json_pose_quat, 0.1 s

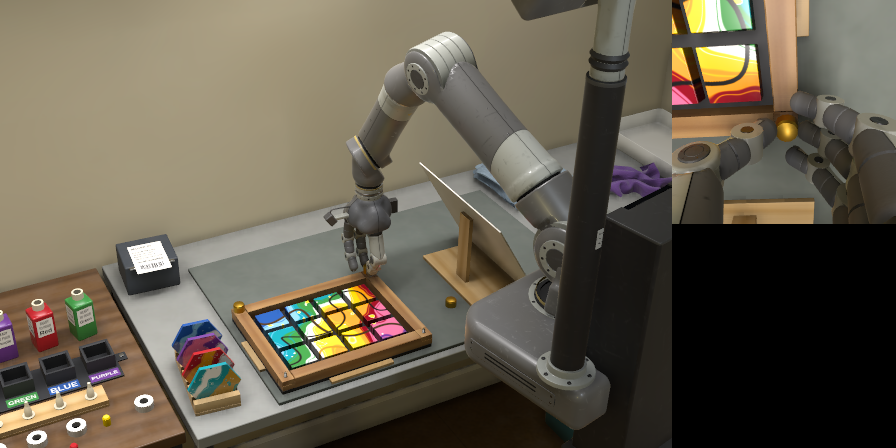R 643 -44 71, 0 0 -100, 95 -32 0, 19, tips 0 -19 175, 30 14 177, 0 23 179, -30 13 177. Base. Camera -825 1214 1363, 67 -53 -52, -63 -78 -1
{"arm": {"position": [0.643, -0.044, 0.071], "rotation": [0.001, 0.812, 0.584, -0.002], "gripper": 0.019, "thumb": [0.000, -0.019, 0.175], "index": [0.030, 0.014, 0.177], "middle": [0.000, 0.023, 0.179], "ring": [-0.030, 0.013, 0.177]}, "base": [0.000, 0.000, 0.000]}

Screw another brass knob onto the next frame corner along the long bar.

{"arm": {"position": [0.643, -0.043, 0.069], "rotation": [0.000, 0.931, 0.364, -0.002], "gripper": 0.004, "thumb": [0.000, -0.012, 0.173], "index": [0.030, 0.015, 0.177], "middle": [0.000, 0.010, 0.175], "ring": [-0.030, 0.014, 0.177]}}
